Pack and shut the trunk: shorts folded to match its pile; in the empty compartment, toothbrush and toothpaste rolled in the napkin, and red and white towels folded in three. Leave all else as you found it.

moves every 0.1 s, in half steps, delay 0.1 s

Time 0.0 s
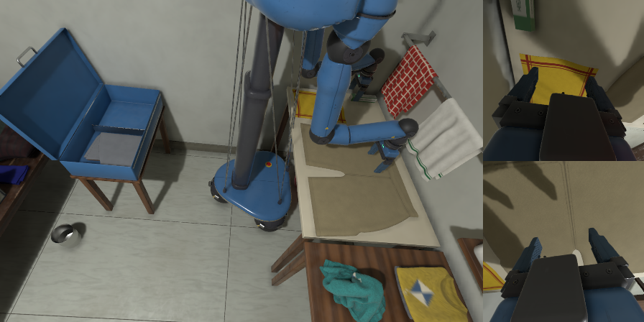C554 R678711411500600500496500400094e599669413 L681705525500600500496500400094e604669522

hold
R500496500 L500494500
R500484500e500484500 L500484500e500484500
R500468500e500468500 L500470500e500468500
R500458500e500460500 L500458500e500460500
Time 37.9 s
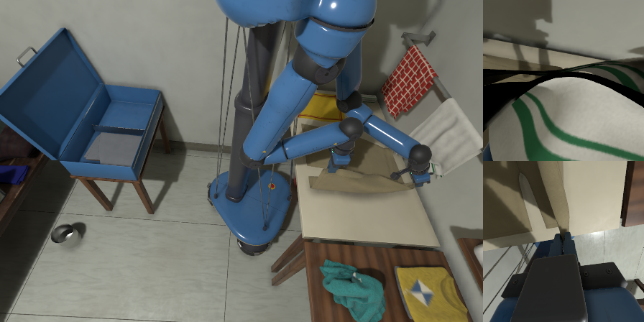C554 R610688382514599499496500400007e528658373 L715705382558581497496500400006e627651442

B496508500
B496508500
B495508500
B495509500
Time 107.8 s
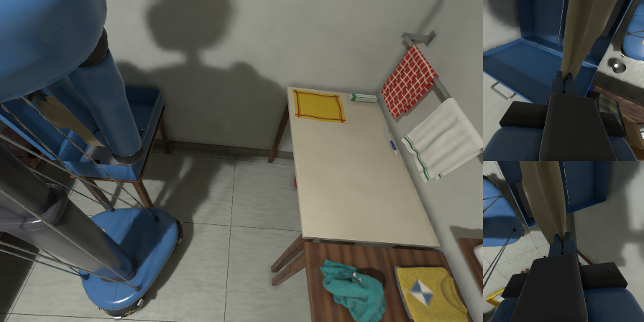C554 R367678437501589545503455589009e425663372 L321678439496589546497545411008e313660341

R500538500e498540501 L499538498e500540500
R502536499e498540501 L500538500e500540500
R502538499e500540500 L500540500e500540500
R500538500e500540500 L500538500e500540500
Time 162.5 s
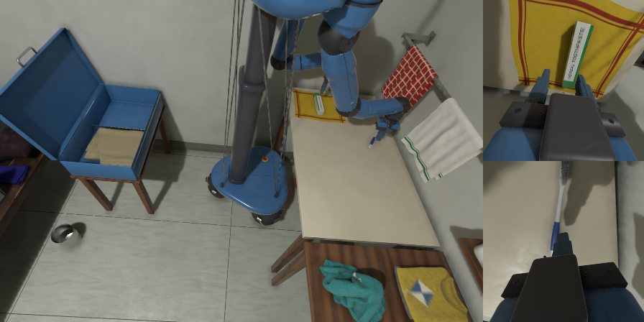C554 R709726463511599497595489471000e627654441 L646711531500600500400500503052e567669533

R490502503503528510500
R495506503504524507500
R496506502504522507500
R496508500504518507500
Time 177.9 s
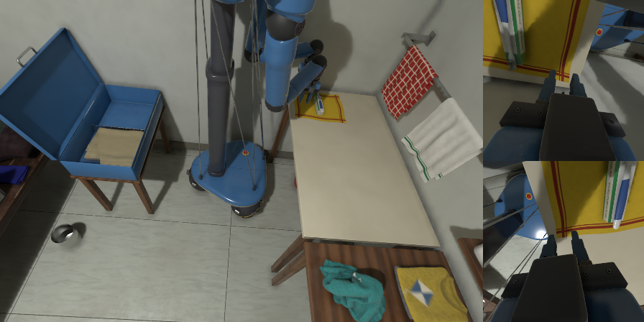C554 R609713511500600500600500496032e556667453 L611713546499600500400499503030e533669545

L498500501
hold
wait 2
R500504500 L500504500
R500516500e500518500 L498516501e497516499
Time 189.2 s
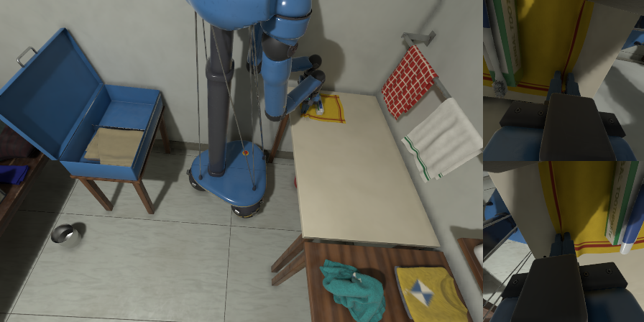C554 R615732511500600500600500497002e559683454 L617732545500600500400500503010e538686545

L502504499500500500497
L502504499500500500495
hold
hold
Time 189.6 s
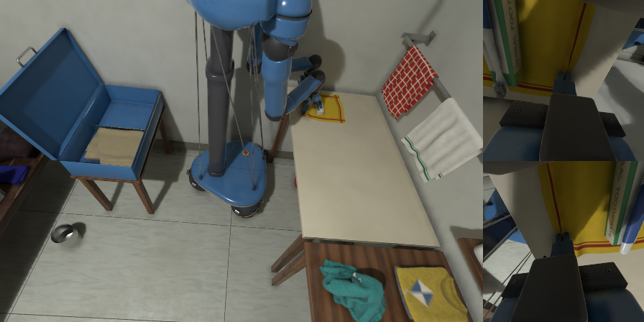C554 R615732511500600500600500497002e559683454 L617732545500600500400500503002e538686545

hold
R502502499 L503500501
R504492498 L507492501501500497500
R508482498 L512484501
R509476500 L513480498
R511476499 L513480500499500498500
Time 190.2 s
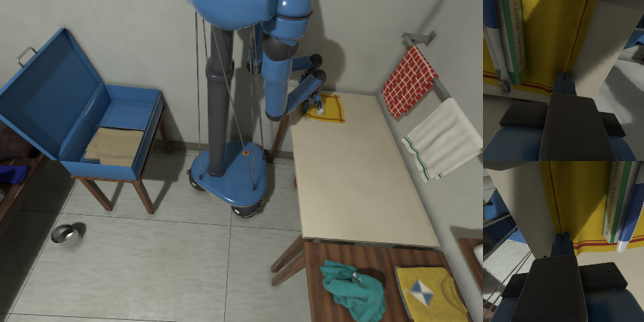C554 R616730511500600500600500497002e559683455 L619731545501600500400501503002e539686545

R515478499 L516480501
R520478499 L520480499501500497500
R524478499498500501500 L520478499501500497500
R524478499 L518478500499500498500
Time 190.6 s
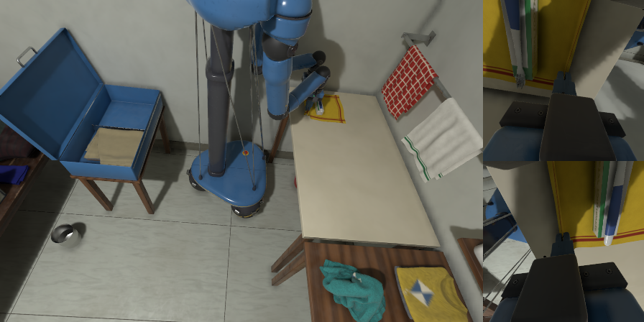C554 R619725510500600500600500497002e562682456 L622726545503600500400503503002e543686545

R522478500 L520478499499500498500
R521478498 L520480499501500497500
R521478498 L520480499501500497500
R522478500 L520480499
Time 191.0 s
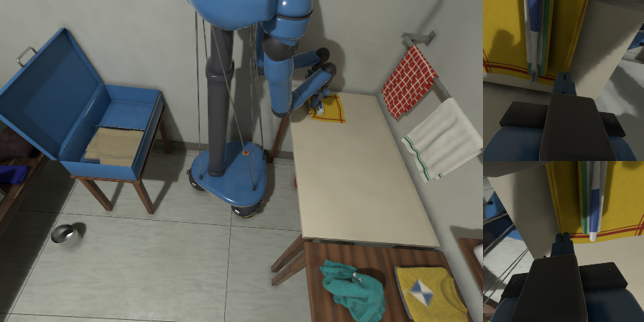C554 R625720510500600500600500497002e567680459 L627721545505600500400504503002e549686545

R522482500501500502500 L520484499499500498500
R524484499 L520488499
R526486498499500503500 L520490499499500498500
R526486498499500503500 L520490499
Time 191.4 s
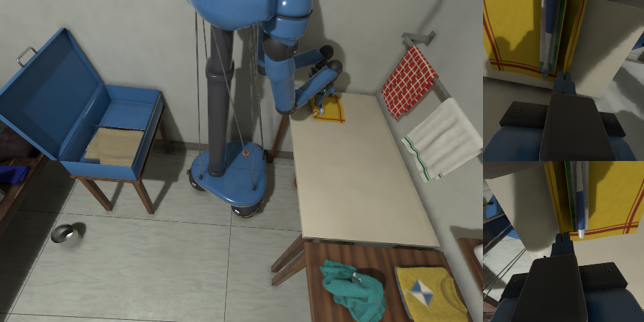C554 R630716510499600500600501497002e572677462 L632717545506600500400506503002e554686545

R524484499501500502500 L521490498501500497500
R524488499500500504500 L520492499
R521498498501500506500 L518496500500500500500
R520508499502500508500 L516500501499500503500
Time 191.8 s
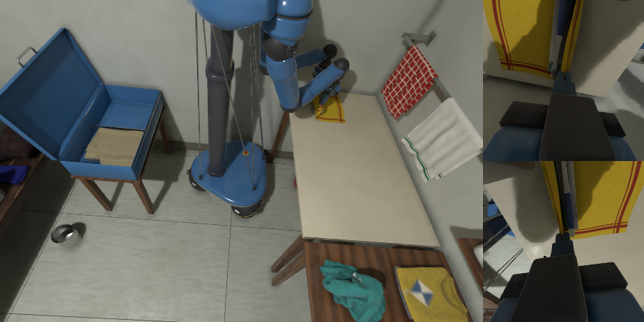C554 R636713510495600500600505497002e577675464 L636715545507600500400507503002e558685545

R521510498500500509500 L513502500
R522510500500500509500 L513502500501500502500
R521510501500500509500 L515504499502500504500
R520512499500500509500 L515504499500500504500
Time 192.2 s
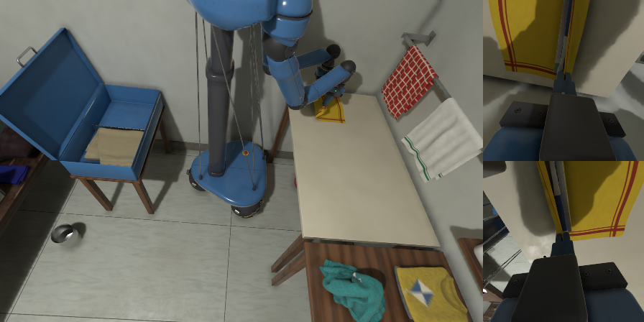C554 R640715510489599500599511497002e582672465 L639716545505600500400505503002e561685545

R519516497501500511500 L513504498500500504500
R520522499501500511500 L509506500500500504500
R520524499501500511500 L511508499500500504500
R515520499501500511500 L509506500
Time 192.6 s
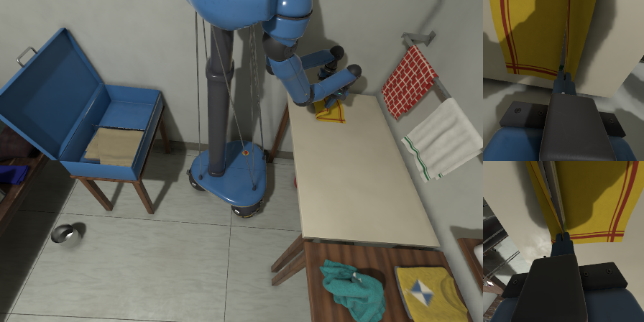C554 R645719510481598501598519497002e588667467 L642717544502600500400502503002e565684545

hold
hold
hold
hold
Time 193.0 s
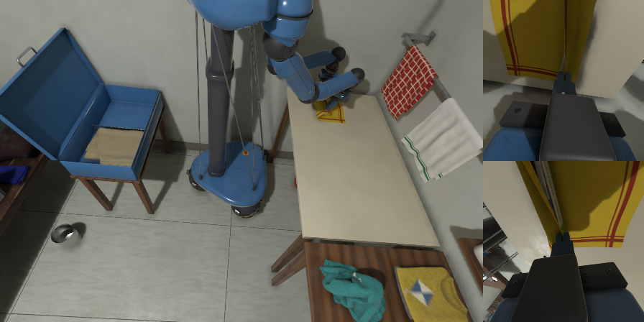C554 R647722510476597501597524497002e592664468 L643718544500600500400500503002e567683545

hold
hold
R506500499499500498528 L507500501500500500528
R511500499 L512498501
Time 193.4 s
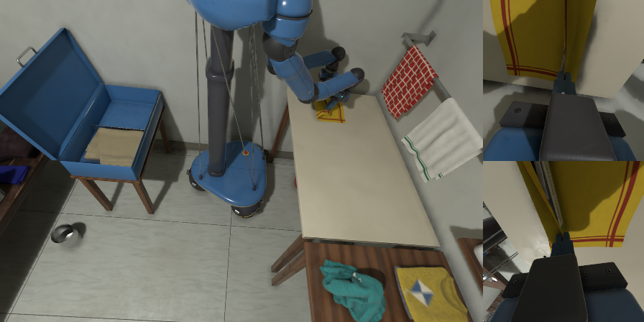C554 R647722510476597501597524497002e592664468 L643718544500600500400500503002e567683545

R513500498498500496500 L513496500
R513500498499500494500 L513498500
R513502500501500493500 L517498498
R516502501500500491500 L520498499
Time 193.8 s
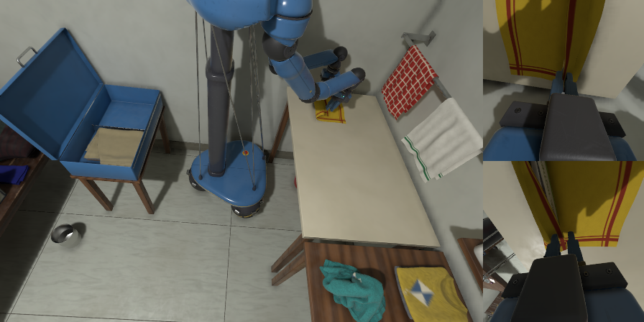C554 R650722509480598501598520497030e593664468 L646718544500600500400500503022e570682545

R518502500500500491500 L522500500
R516504501500500491500 L522502500
R515504499500500491500 L521500498
R515504499500500491500 L521500498
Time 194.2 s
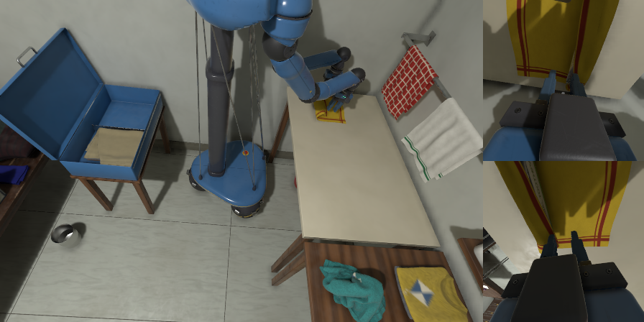C554 R653723509486599501599514497030e593664468 L652718544500600500400500503030e575681545

R515502499500500491500 L520500499
R515502499500500491500 L518502500
R515502499499500489500 L518504500
R515502499499500489500 L520502499
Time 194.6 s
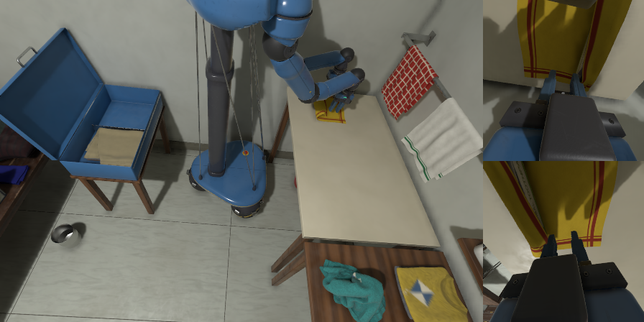C554 R657724509493600501600507497030e592664468 L656719544500600500400500503030e579680545

R516502501500500491500 L517502498
R515502499499500494500 L517502498
R508500498500500496500
hold
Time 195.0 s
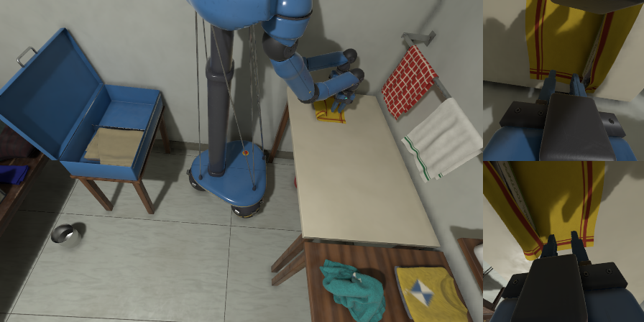C554 R660724509499600500600501497030e592664468 L660719544500600500400500503030e582678545

R500500500
L500500500
L500500500
R498496501 L502500499
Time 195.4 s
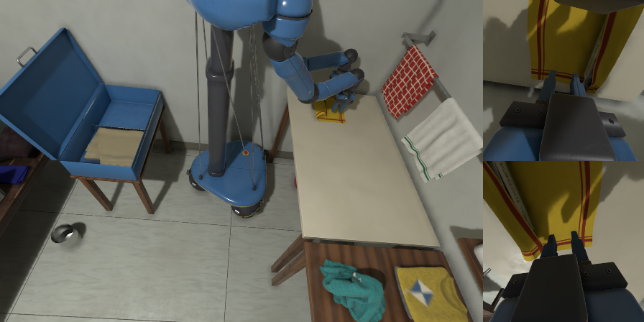C554 R660724509500600500600500497030e592665468 L660719544501600500400501503030e582678545

R489482505 L509498500
R479470512 L517498503
R476464514 L521496503
R474466515 L521496503
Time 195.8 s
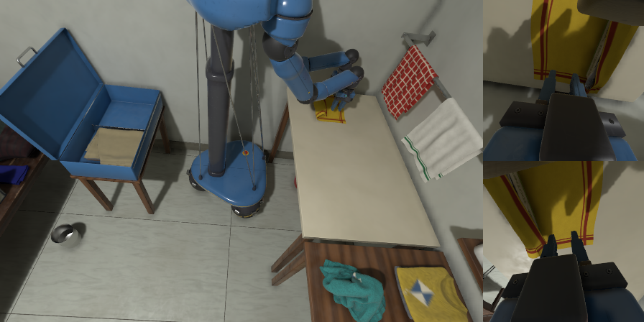C554 R658721510500600500600500497030e590666468 L662719544500600500400500503030e584677545

R470480512 L519498502
R464494509 L516498501
R461500511 L515498499
R461502511 L515500499
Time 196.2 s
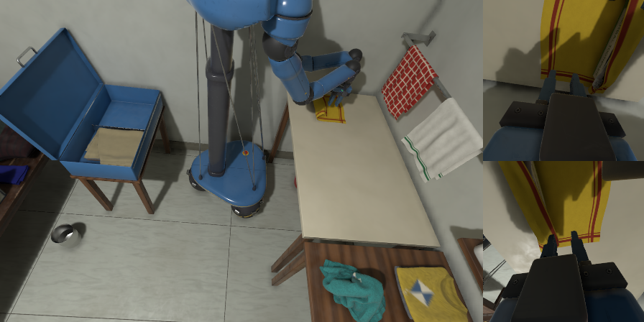C554 R650716513500600500600500497030e585669468 L667719544500600500400500503030e589675545

R462502510 L515498499
R465504511 L513500498
R479510506 L509500500
R492518502 L507500501
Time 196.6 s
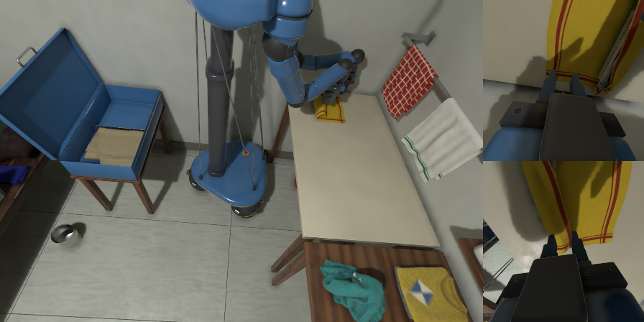C554 R643716516500600500600500497030e581672467 L670719544500600500400500503030e591674545

R497524499 L506498499
R499522498 L506498499
R506512499
R513502500
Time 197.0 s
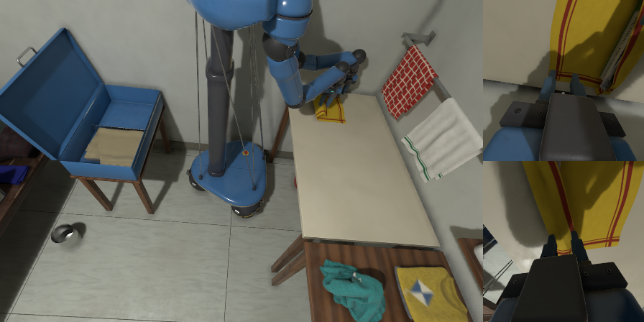C554 R642722516500600500600500497030e580672467 L671719544501600500400501503030e592673545

R516500501
R515500499
R517500498
R518500500
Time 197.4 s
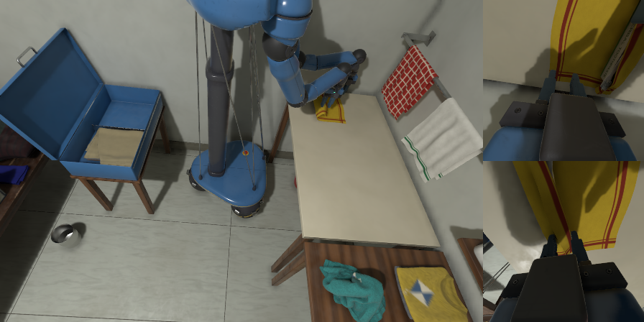C554 R646722516500600500600500497030e583670468 L671719544501600500400501503030e592673545

R518500500
R515504499
R515504499
R513504500
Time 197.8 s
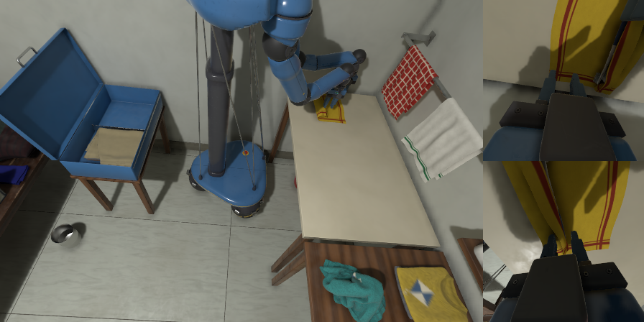C554 R650722515499600500600501497030e585668469 L671719544501600500400501503030e592673545

R513506498
R515506499
R515506499
R513508500
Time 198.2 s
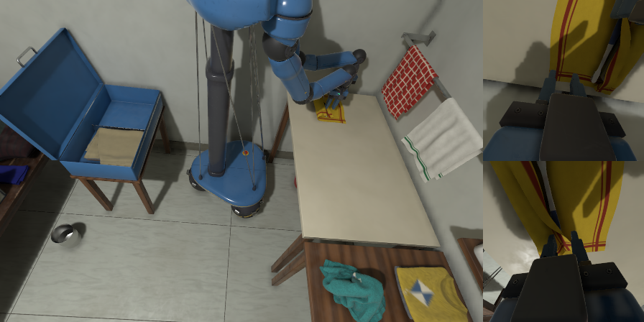C554 R653724515500600500600500497030e588667469 L671719544501600500400501503030e592673545

R513510500
R515508499
R515508499
R513510500
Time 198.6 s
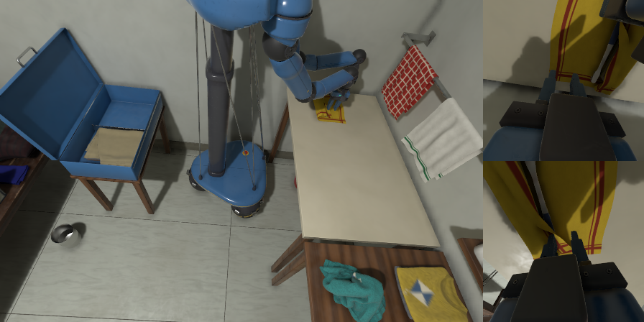C554 R656726515500600500600500497030e591664470 L671719544501600500400501503030e592673545

R506506499
hold
hold
hold
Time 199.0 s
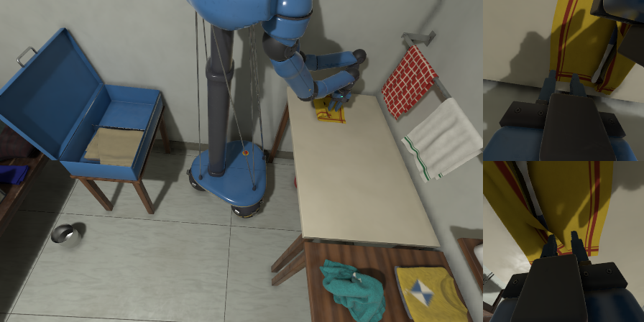C554 R658727515500600500600500497030e591664470 L671719544501600500400501503030e592673545

hold
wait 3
R506496495 L478498500
R514492488 L457498499
R519490484 L450498498
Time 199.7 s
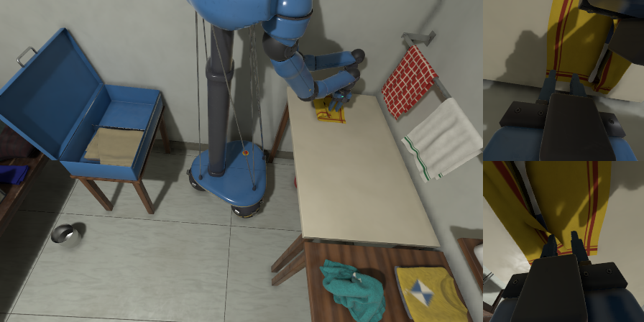C554 R659726514500600500600500497030e592663470 L667719544501600500400501503030e588675545

R518490482 L450498498
R517490485 L452498497
R517492485 L452500497
R520496486 L452502497
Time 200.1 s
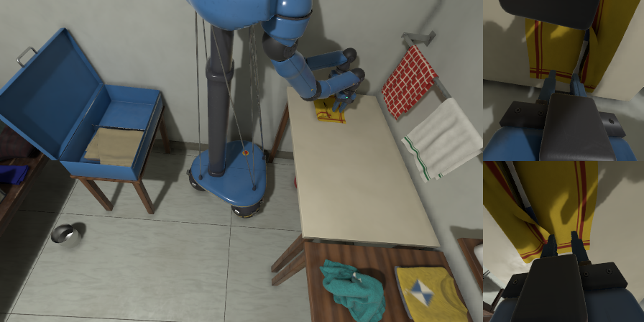C554 R663724510500600500600500497030e595662469 L656718544501600500400501503030e578680545

R521500489 L449504496501500502500
R522502491 L449504496
R520502490 L453506496
R513502494 L471512496
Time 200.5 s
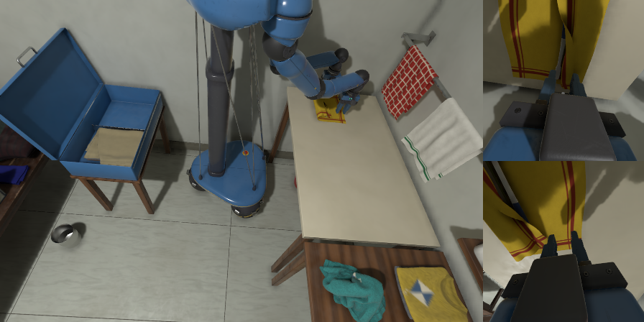C554 R668725508500600500600500497030e599658469 L645719543501600501400500503030e568683544

R506502499 L488518499
R504500500 L497520499
R503502501 L500520500
L504512500
